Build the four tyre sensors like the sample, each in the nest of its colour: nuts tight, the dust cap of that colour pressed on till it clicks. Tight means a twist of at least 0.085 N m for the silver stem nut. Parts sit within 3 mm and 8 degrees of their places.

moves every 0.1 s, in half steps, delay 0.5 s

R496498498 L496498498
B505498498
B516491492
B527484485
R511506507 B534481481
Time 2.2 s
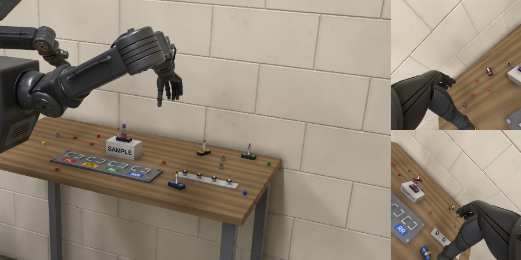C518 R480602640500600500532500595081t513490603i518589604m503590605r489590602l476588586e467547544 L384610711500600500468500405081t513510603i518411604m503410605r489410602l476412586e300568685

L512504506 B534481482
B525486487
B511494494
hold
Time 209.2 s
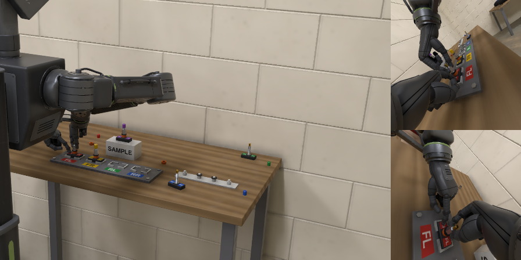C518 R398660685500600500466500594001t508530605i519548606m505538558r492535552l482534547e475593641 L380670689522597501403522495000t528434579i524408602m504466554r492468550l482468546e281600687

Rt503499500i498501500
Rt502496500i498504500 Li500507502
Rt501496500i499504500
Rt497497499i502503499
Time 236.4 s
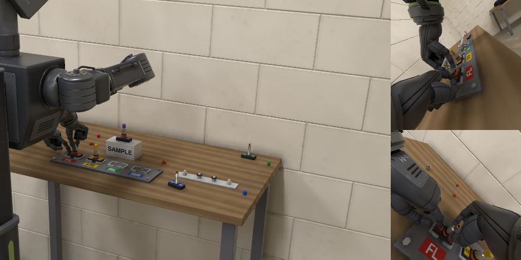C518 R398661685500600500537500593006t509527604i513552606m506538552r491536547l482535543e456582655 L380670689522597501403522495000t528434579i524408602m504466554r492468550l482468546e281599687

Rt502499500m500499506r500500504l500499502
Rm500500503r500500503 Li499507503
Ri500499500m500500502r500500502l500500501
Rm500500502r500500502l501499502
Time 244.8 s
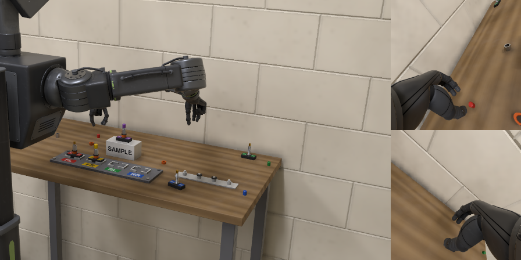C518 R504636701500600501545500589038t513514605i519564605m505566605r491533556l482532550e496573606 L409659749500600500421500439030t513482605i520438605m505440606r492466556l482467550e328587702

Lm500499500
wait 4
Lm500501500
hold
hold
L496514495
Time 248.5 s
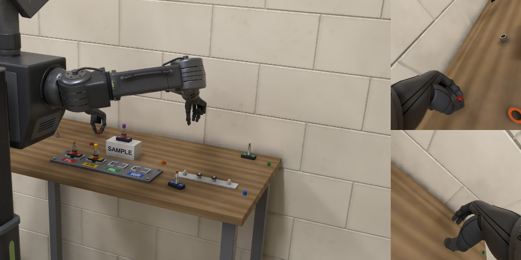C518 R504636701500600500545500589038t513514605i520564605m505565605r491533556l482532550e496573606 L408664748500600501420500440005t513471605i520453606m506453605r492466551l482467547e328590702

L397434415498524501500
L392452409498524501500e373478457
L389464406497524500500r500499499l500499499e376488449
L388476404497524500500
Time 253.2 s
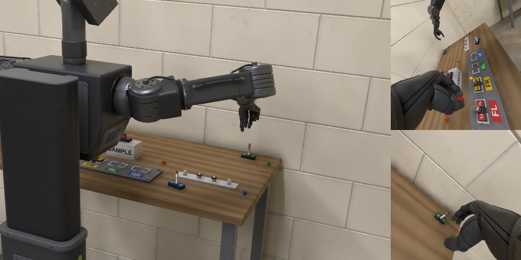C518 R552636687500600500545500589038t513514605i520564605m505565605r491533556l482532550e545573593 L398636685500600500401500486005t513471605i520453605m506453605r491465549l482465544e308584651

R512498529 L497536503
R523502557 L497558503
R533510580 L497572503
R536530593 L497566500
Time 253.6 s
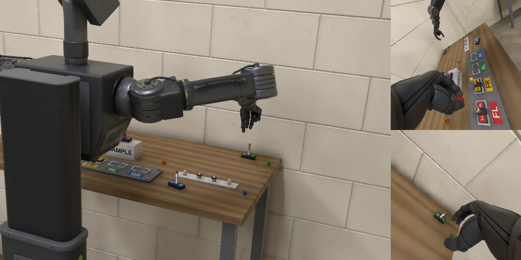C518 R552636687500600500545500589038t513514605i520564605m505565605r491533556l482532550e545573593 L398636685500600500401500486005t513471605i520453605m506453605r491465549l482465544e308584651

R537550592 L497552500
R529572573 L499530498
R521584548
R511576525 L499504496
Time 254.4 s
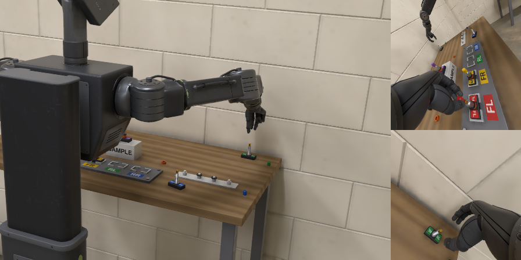C518 R561647708499600499545501589038t513514605i520565605m505565605r491533556l482532550e535584616 L398651686500600500401500486005t513471605i520453605m506453605r491465549l482465544e310586654

hold
hold
hold
hold
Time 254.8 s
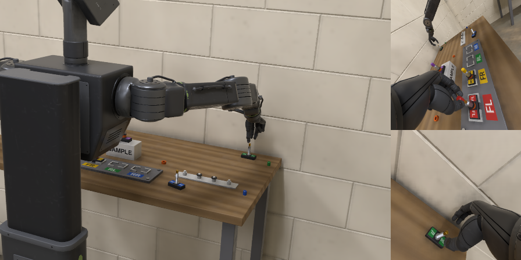C518 R561654710500600500545500589038t513514605i520565605m505565605r491533556l482532550e532589619 L398651685500600500401500486005t513471605i520453605m506453605r491465549l482465544e310586654

R500498497
R502498496 Lt502491497m499503499
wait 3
L500506497
L502514499
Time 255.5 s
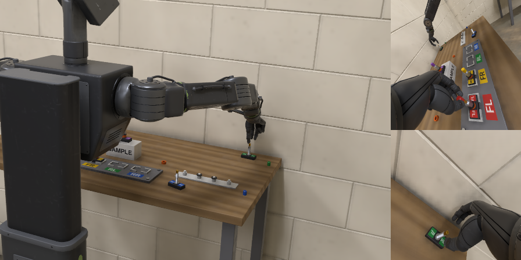C518 R562655710500600500545500589038t513514605i520565605m505565605r491533556l482532550e532589620 L398651685500600500401500486005t513471605i520453605m505453605r491465549l482465544e310586654

L502520499
L502518499t500494498i499504499m500502499
L500514497t500498500i500501500m500501500
Lt500501500i500499500m500499500
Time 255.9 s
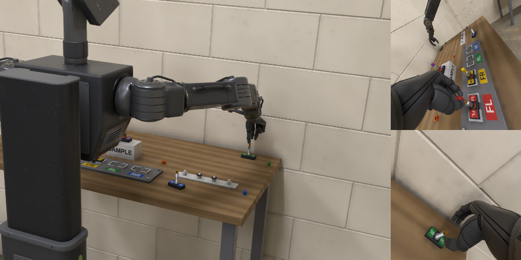C518 R562655710500600500545500589038t513514605i520565605m505565605r491533556l482532550e532589620 L398651685500600500401500486005t514470604i520452606m505453605r491465549l482465544e310586654

Lt500501500
Lt500502500i500498500m500498500
Lt500502500i500497500m500497500
Lt500506500i500493500m500492500r500500501l500500501
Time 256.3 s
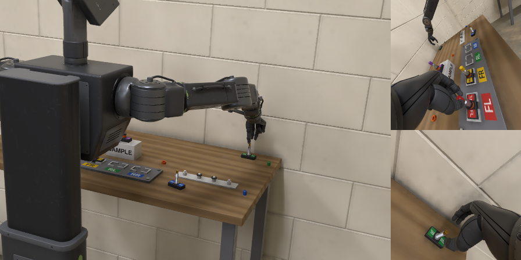C518 R562655710500600500545500589038t513514605i520565605m505565605r491533556l482532550e532589620 L398654685500600500401500486005t514470604i521452606m505453605r491465549l482465544e311586655

Li500493500m500492500r500501504l500501503
Lt499504500
Li499498500r500500503l500500503
Lr500500503l501501503
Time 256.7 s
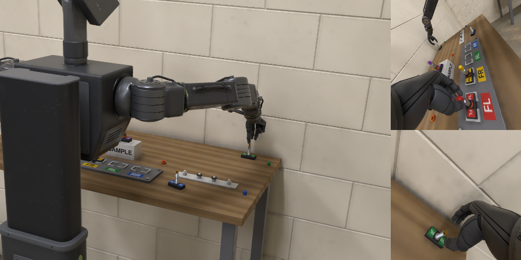C518 R562655710500600500545500589038t513514605i520565605m505565605r491533556l482532550e532589620 L398655685500600500401500486010t514473605i521450606m505451605r491465549l482465544e311586655

Lm501500500r500500502
L500496497r500500502l501501502
L499490496r500500501
L497484497l500500501
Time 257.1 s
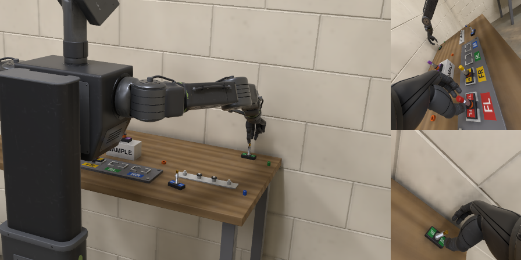C518 R562655710500600500545500589038t513514605i520565605m505565605r491533556l482532550e532589620 L398655685500600500401500486022t513478605i520443606m505443605r492466552l482466547e311586655

L500480497
L504480499
L511482501
L520486501
L524492503
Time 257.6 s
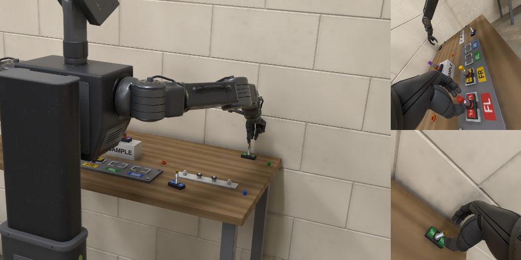C518 R562655710500600500545500589038t513514605i520565605m505565605r491533556l482532550e532589620 L398654685500600500401500486022t513478605i520443606m506443605r492466555l482467550e311586655

L524498503
L515502503
L508506501
L502506499
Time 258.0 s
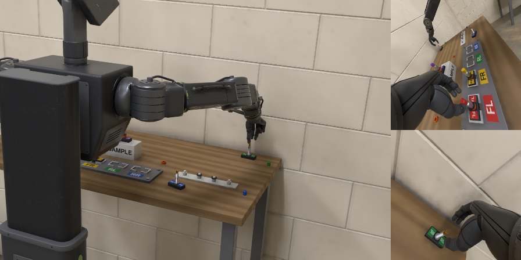C518 R562655710500600500545500589038t513514605i520565605m505565605r491533556l482532550e532589620 L399651685500600500401500486022t513478605i520443606m506443605r492466555l482467550e311586655

L500508497
L499508498
L499508498
L499510498
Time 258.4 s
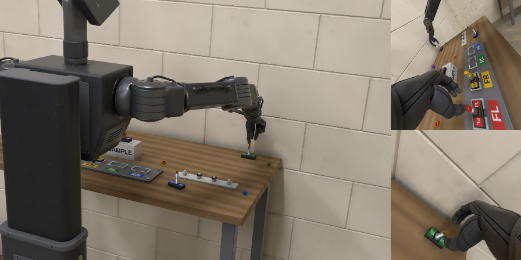C518 R562655710500600500545500589038t513514605i520565605m505565605r491533556l482532550e532589620 L402651686500600500401500486022t513478605i520443606m506443605r492466555l482467550e313585658

L500512500
hold
hold
L499510498t499499500
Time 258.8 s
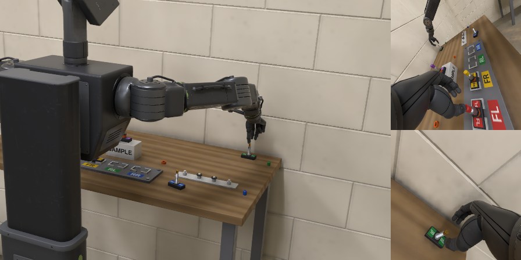C518 R562655710500600500545500589038t513514605i520565605m505565605r491533556l482532550e532589619 L402652686500600500401500486022t513478605i520443606m506443605r492466555l482467550e313585659

Lt499498500
hold
hold
R495514497 L499498498t499503500i500496500m500496500
R492530497 L501486504500498497500
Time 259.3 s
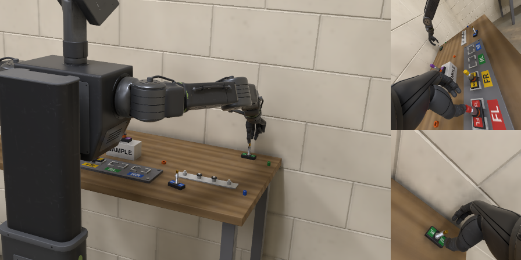C518 R562655710500600500545500589038t513514605i520565605m505565605r491533556l482532550e532589620 L402652686499600500401499486023t513479604i520443606m506443605r492466555l482467550e314586659

R492548497 L503478524500492497500t499504500
R492558497 L505476551502482499500e512488516
R496556495 L507484584502470499500t500501500e529486530
R499548496 L510496613500462500500e538484544
R499540496 L512508630500456500500e553488555
R497532497t500503500i500497500m500497500 L512520636501452502500
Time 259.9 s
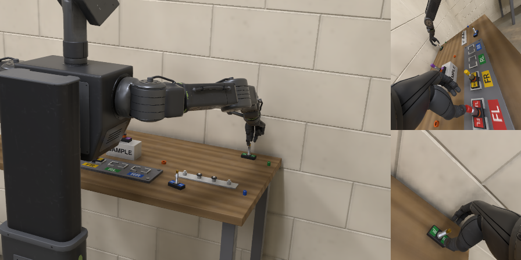C518 R561659710500600500545500589038t513514605i520565605m505565605r491533556l482532550e532591620 L403651688500600499401500485029t512481604i520440606m506440606r492466555l482467550e314585659

R497520497t500505500i500495500m500495500 L512534627503454500500
Rt500505500i500495500m500495500 L511548610503456500500
Rt500505500i500495500m500495500 L507552578503466500500
R499498496t500504500i500495500m500495500 L505546546503474500500
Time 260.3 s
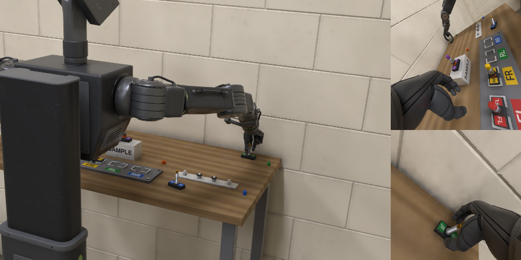C518 R561667710500600500545500589038t513514605i520565605m505565605r491533556l482532550e530595621 L404650701500600499405500469030t512482604i520439606m506439606r492466555l482467550e317584663

Rt500504500i500495500m500495500 L501530520
Rt500502500i500494500m500495500
Rt500503499i500498499m500499499
Rt501510497i500497498m500497498r500500498l500501499
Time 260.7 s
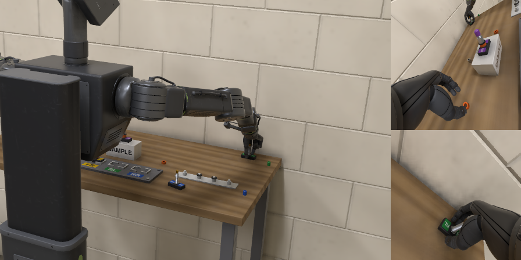C518 R561670710500600500545500589029t513519605i520560605m505560605r491533556l482532550e528598622 L406656722500600498416499446030t512482604i520439606m506439606r492466555l482467550e326584672

Rt501516496i499495498m500495498l501500498
Rt501516496i499493499m500493498r500500497l501501498
Ri499492498l501501498
Rm499492497r500500498l501500498
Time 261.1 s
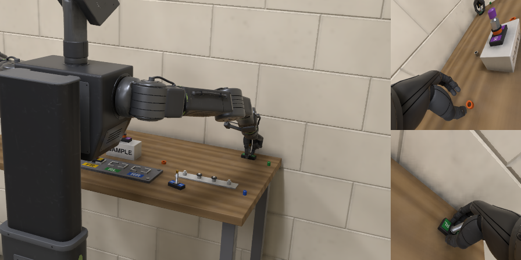C518 R561670710500600500545500589023t513519605i520555606m505556606r491533556l482532550e528598622 L406661726500600499421500439030t512482604i520439606m506439606r492466555l482467550e330586675

Rr500500498l500500498
R497496497r500500498l500500498
R497486497
R495472497r500500498l500501498
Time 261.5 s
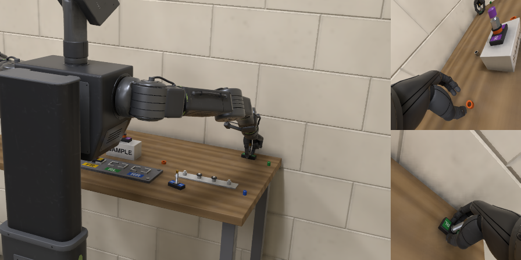C518 R561670710500600500545500589021t513522604i520556606m506556605r491533553l482533548e528598622 L406661726500600500421500439030t512482604i520439606m506439606r492466555l482467550e330586675

R482462492
R466458485
R432460474500498500500r500501498l500501499
R402464463e531430468
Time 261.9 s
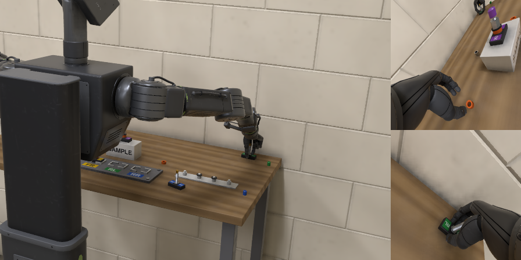C518 R561670710500600500545500589021t513522604i520556605m505556605r492533551l482533545e529598622 L406661726500600500421500439030t512482604i520439606m506439606r492466555l482467550e330586675

R378470454498498501500
R367476451498498501500
R363482452498496501500
R363486452t502515496r500501499l500500499
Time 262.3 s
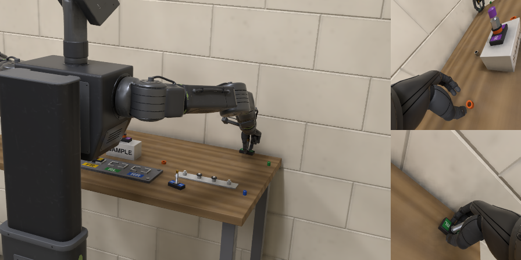C518 R557665709500600500545500589021t513522604i520556605m505556605r492533549l482534544e531594620 L406661726500600499421500439030t512482604i520439606m506439606r492466555l482467550e330586675

R362488453e498486501
R360488452e495490507
R360490452498496501500e487490519
R362492450e484494524
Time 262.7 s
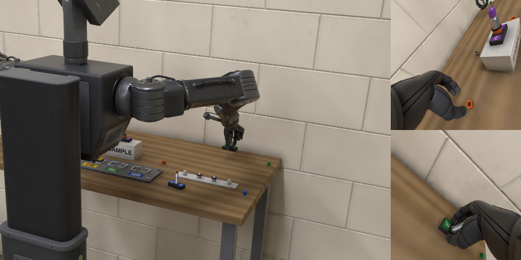C518 R535660701501600500544500590021t513522604i520556605m505556605r492534548l482535543e537582613 L406661726500600499421500439030t512482604i520439606m506439606r492466555l482467550e330586675

R363494452e475500538
R362496453498498501500e468504546
R360498452498496501500e461506553
R360500452e455508558 L500500497
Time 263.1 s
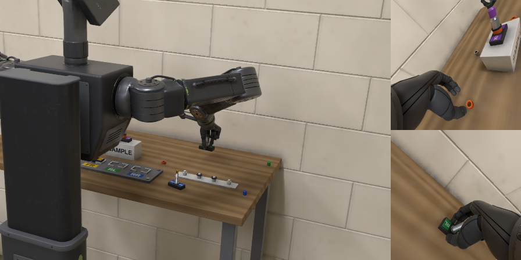C518 R513658694501600500543500590021t513522604i520556605m505556605r492535547l481535542e537580613 L406661726500600499421500439030t512482604i520439606m506439606r492466555l482467550e330586675

R362498453500496500500e446506563
R362498453e427488574
R363500452e400466584
R364500453500498500500e381452585
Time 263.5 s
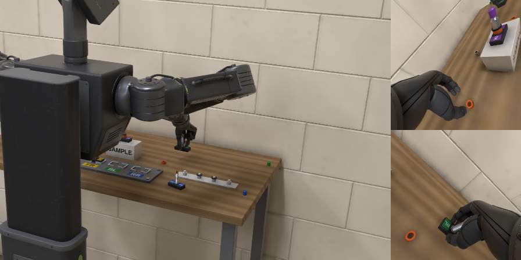C518 R490657686500600500541500591021t513522604i520556605m505556605r492535547l481535542e532580620 L406661726500600500421500439030t512482604i520439606m506439606r492466555l482467550e331585675

R367504454498496501500e377464575
R373506454e371470564
R392508458e386476549
R416512467500498500500e404490536
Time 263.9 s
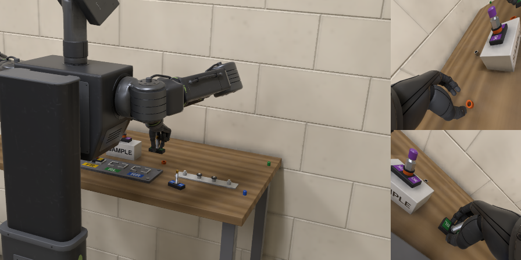C518 R467657678500600500540500592021t513522604i520556605m505556605r492535547l481535542e520578631 L406661726500600499421500439030t512482604i520439606m506439606r492466555l482467550e330586675

R450518479e449514520
R477524488e478530511
R493520495
R499512496
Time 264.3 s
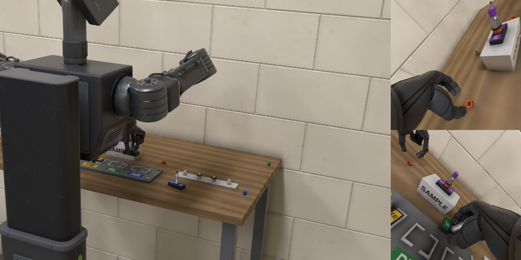C518 R448658672500600500539500592021t513522604i520556605m505556605r492535547l481535542e505574641 L406661726500600499421500439030t512482604i520439606m506439606r492466555l482467550e330586675

hold
hold
hold
hold
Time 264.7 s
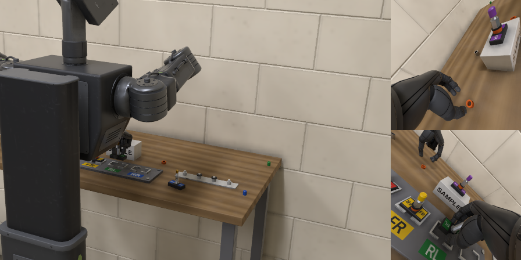C518 R439661669500600500538500592021t513522604i520556605m505556605r492535547l481535542e493574645 L406661726500600500421500439030t512482604i520439606m506439606r492466555l482467550e331586675

Rt500515496r500501500
hold
R504500499 L503498497
hold
hold
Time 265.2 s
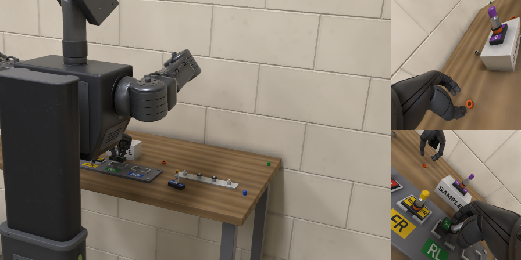C518 R439662669500600500538500593021t513522604i520556605m505556605r492535547l481535542e493576646 L406661726500600500421500439030t512482604i520439606m506439606r492466555l482467550e330586675

L502498496
L502498496
hold
hold
